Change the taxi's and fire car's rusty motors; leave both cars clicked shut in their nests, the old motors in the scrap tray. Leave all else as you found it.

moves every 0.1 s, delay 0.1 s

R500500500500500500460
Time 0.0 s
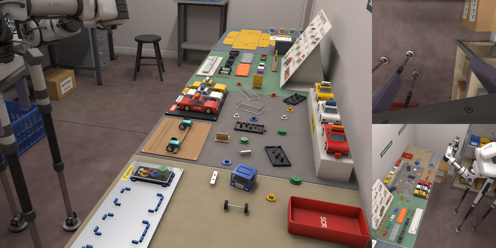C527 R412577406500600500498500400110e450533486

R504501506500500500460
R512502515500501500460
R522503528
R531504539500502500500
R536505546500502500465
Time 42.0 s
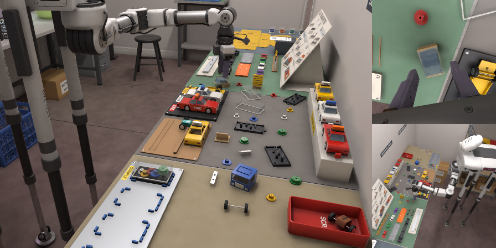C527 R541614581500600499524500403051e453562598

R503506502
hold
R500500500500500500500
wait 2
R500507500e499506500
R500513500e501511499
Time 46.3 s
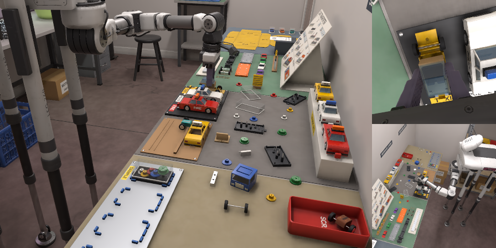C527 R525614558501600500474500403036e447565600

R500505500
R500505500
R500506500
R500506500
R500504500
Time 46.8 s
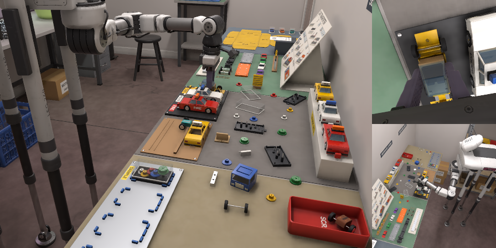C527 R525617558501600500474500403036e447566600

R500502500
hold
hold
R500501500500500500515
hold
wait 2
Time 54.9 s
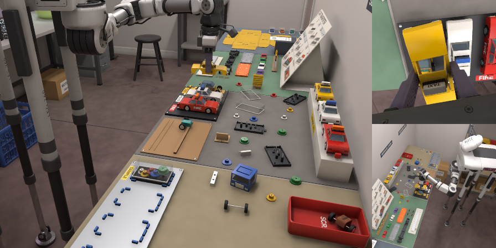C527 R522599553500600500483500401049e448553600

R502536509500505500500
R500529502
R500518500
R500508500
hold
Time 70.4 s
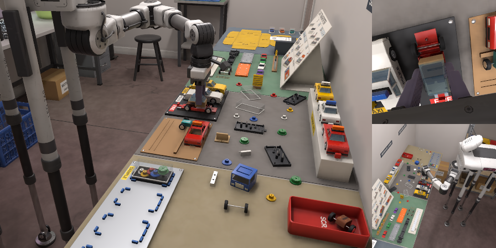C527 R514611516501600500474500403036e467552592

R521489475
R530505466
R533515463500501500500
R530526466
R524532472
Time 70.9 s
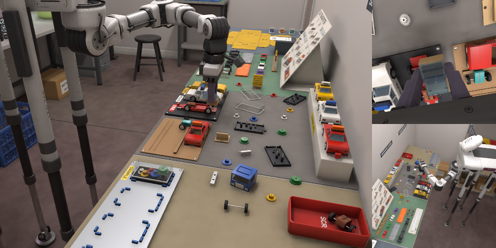C527 R525609504500600500474500404036e482552582

R514530484
R506524494
R501516500
R500510500500500500515
R500504500
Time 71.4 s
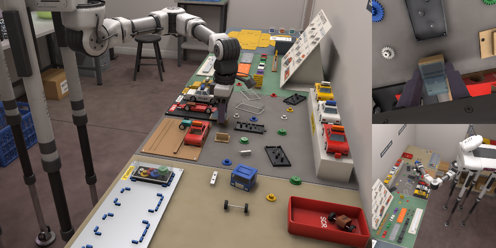C527 R531622497500600500473500404036e490558575

hold
hold
hold
hold
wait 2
R500489500
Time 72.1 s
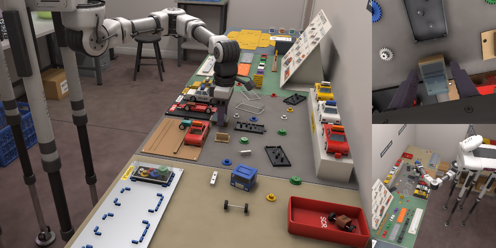C527 R531623497500600500473500404051e490558575

R499478500
R496470503
R490472508500500500514
R478483519
R466496529
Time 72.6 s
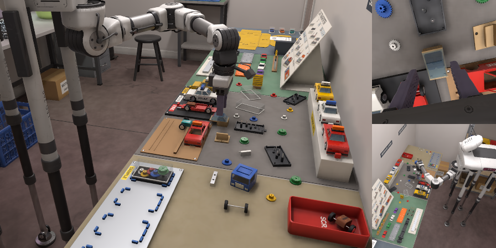C527 R529612499500600500473500404051e485552579

R458504536
R456505537500499500500
R459505534e451506531
R465505529
R478507519
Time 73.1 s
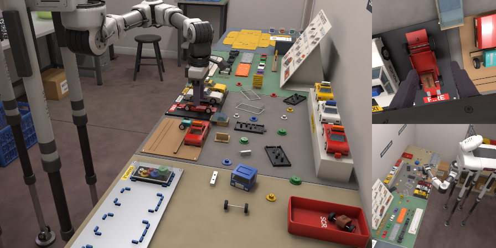C527 R508614516501600500474500403056e462554595

R489509509500500501500
R496507503
hold
hold
hold
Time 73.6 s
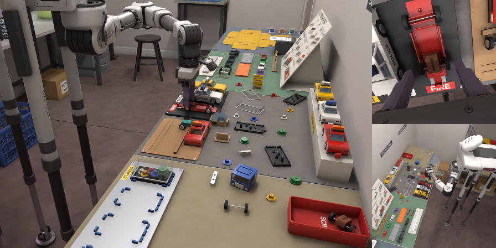C527 R504616519500600500474500403065e458555597

R501507499
R500513499
R500514499
R500509500500500500476
R500505500
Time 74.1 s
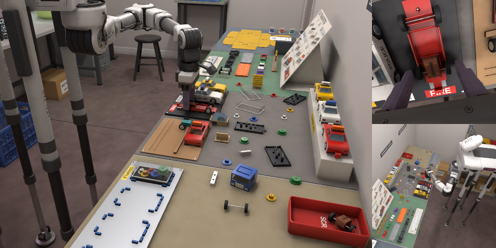C527 R504621519500600500474500403065e459557596

hold
R500501500
hold
hold
hold
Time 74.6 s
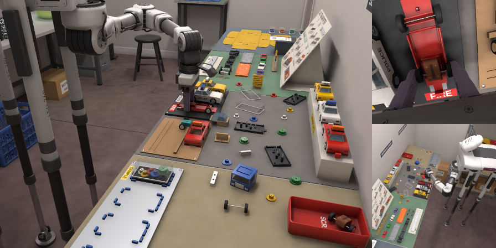C527 R504621519500600500474500403051e459558596

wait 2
R500494500
R500486499
R501471498
R503462494500499500500
R512461481500495500500
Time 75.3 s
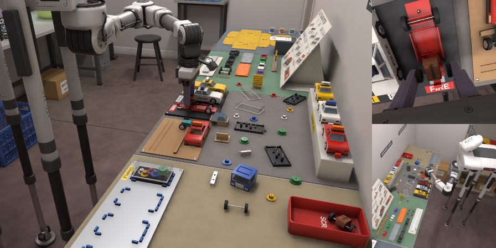C527 R504614519500600500474500403050e459555596

R521469466500491500500
R528481455500489500500
R531492450500488500500
R532499447500487500500
R532502447500487499500
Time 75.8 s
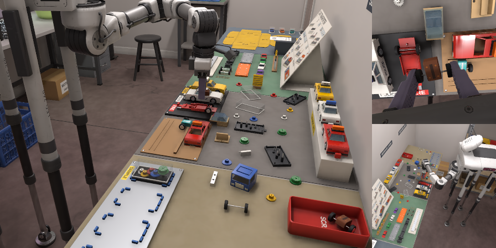C527 R518603497499600500493500400050e484545579

R532502447499487499500
R532503448499487499500
R532503448500487499500
R532503448500487499500
R532503448500487499500
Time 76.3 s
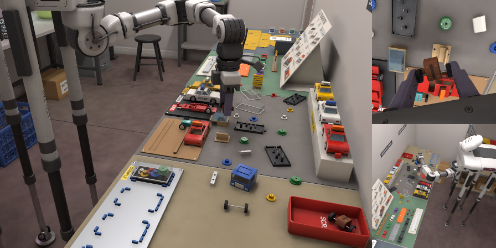C527 R532604473500600501514501401050e500544559

R532503449499486499500
R532503449499486499500
R533503449500487499500
R533503448500487499500
R533503448500487499500
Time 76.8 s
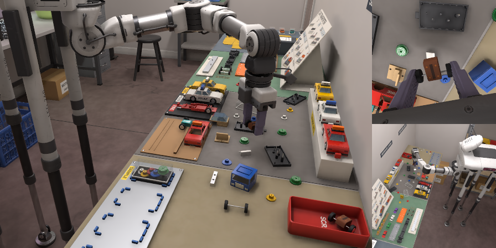C527 R549605447500600500537501407050e512545531

R532503449500487499500
R532503450500487499500
R530503454500488499500
R527503460500490499500
R519503472500493499500
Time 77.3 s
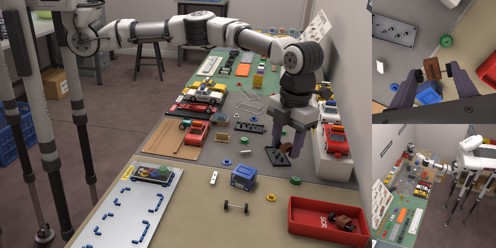C527 R564606422499600500556501417050e513548497

R512502483500495499500
R507501494
hold
hold
R500500501
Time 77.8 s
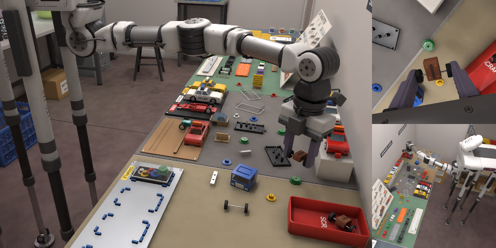C527 R569606415500600500561500421050e508551481

hold
B500498500
B500492500
B501483500
B501474500
B501467500
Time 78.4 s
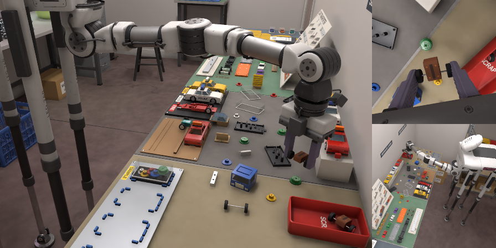C527 R569606413500600500561500421050e509551479

B501463500
B502461500
B502461500
B502464500
B501469500
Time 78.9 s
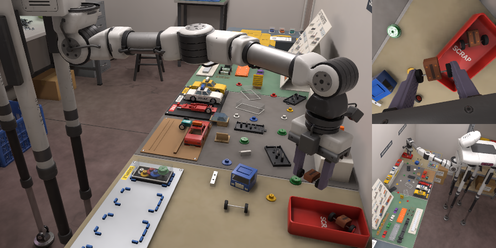C527 R570606394500600500561500421050e509551461

B501477500
B500486500
hold
hold
hold
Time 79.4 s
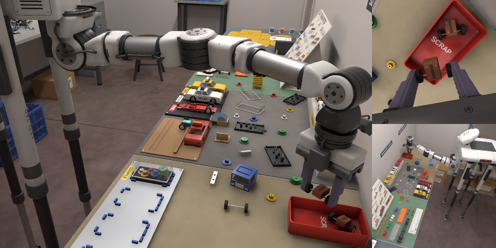C527 R570607384500600501561500421050e509551450

hold
hold
hold
hold
R500510500
R501520500
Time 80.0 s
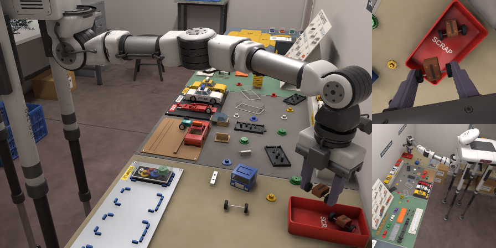C527 R570606384500600500561500421050e510551450

R501523500
R501517500
R500508500
R500503500
hold
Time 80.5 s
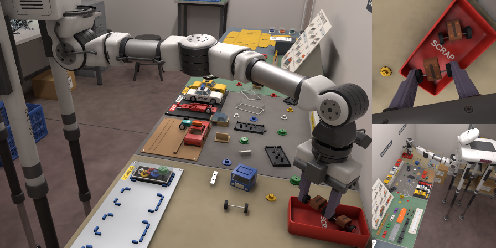C527 R570614384500600500561500421050e510555450

hold
hold
R500509500
R500518500
R500523500
R500519500
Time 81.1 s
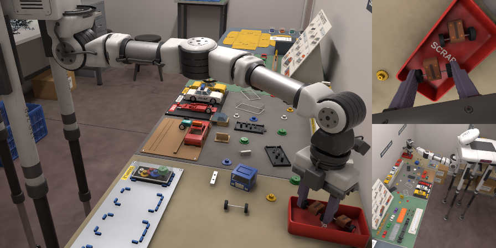C527 R570619384500600500561500421050e510556450

R500513500
R500508500500500500510
R500504500500500500506
hold
hold
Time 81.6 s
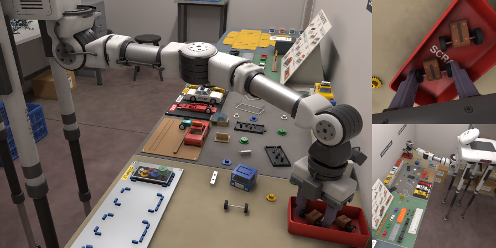C527 R570624384500600500561500421050e510560450

hold
hold
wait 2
R500488500
R500474500
R500456500
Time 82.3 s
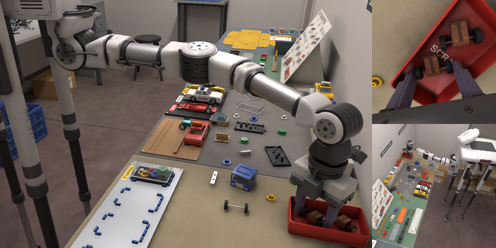C527 R570620384500600500561500421056e510557450

R498448502500501500508
R492450513500503500500
R484461526500506500500
R477477539500510500500
R471490546500512501500
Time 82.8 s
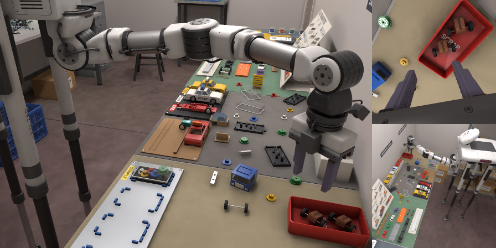C527 R564599393501600500554500416064e513545466

R467501551500513501500
R466505552500513501500
R466507552500513501500
R467507551500513501500
R467507551500513501500
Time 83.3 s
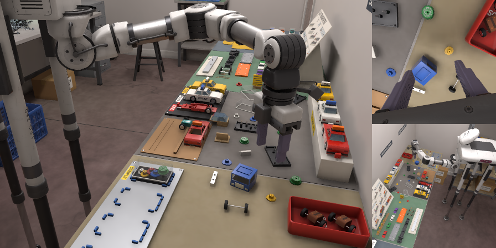C527 R547600418501600500534500406064e512543500

R466507552500513501500
R466507552500514501500
R466507551500514501500
R467507551500513501500
R467507551501513501500
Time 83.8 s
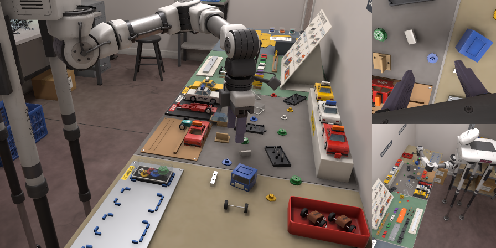C527 R532603441501600500514500401064e504543523

R467507552501513501500
R466507552500513501500
R466507552500513501500
R466507552500514501500
R467509551500514501500
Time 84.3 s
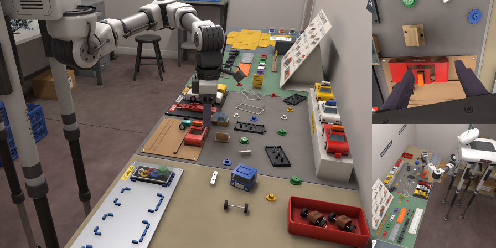C527 R513607470501600500489500401064e479546553

R468511550500513501500
R471517544500511501500
R477521536501509501500
R486520521
R493516510500502500500
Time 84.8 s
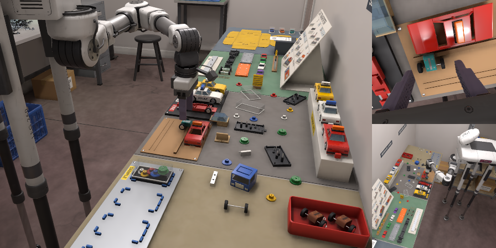C527 R500615489500600500471500404064e455552566

R498509502500501500500
Re500506501
hold
hold
hold
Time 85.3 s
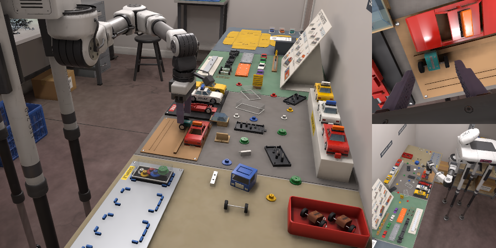C527 R500617490500600500471500404064e455554567

R501506501
R501513501500499500500
R501515500
R500513500
R500509500
R500506500500500500476
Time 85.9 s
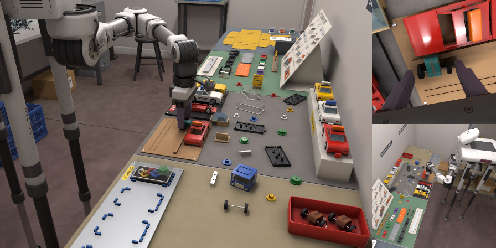C527 R500622490500600500471500404064e455557567

R500503500
R500502500
hold
hold
hold
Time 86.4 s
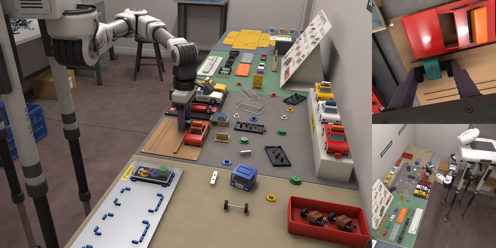C527 R500624490500600500471500404051e455557567

hold
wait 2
R500490501
R501479505
R503470519500499500500
R505470535
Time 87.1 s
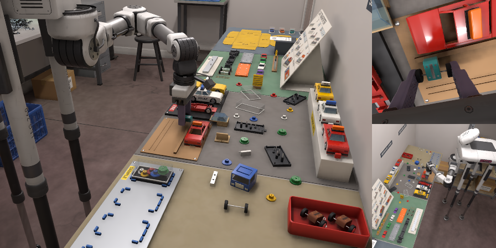C527 R500617493500600500472500404051e452554568

R506479548500499501500
R506491554500499501500
R506505550501498501500e466507506
R505513541
R503516525
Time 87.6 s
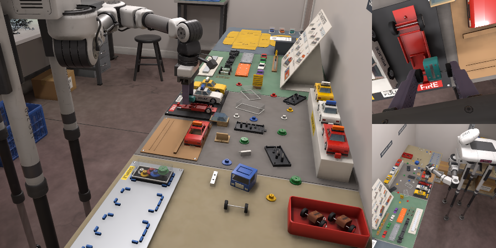C527 R503613515499600500474500403051e435552571

R502513511
R501508502
hold
hold
hold
R500502500
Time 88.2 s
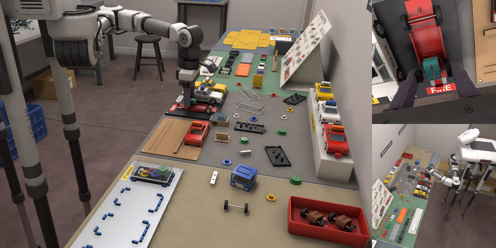C527 R504618519499600501474501403051e432555572

R500505499
R500506499
R500505500
R500505500
R500505500
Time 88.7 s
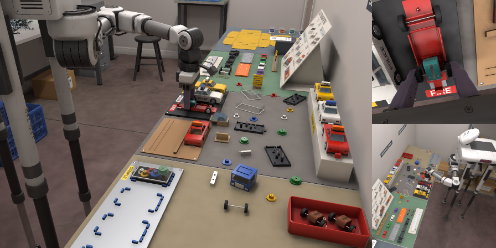C527 R504620519499600501474501403051e432556572

R500504500
R500503500
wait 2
R500505500
R500509500
R500511500
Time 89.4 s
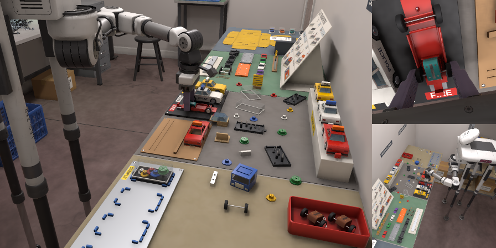C527 R504621519500600501474501403051e432557572

R500513500
hold
hold
R500507500
R500502500
R500499500
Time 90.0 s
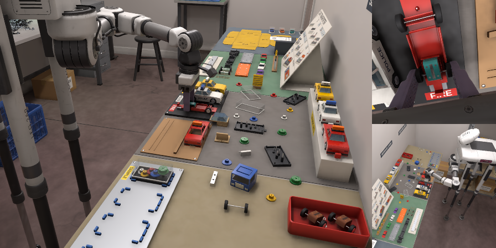C527 R504621519500600500474500403051e432557572

R500498500
hold
hold
R500500500500500500500
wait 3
R500500500500500500514
hold
hold
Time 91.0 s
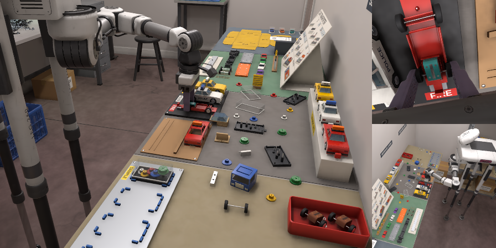C527 R504621519500600500474500403053e432557572

hold
hold
hold
R500489500
R501479499500500500486
R508476494
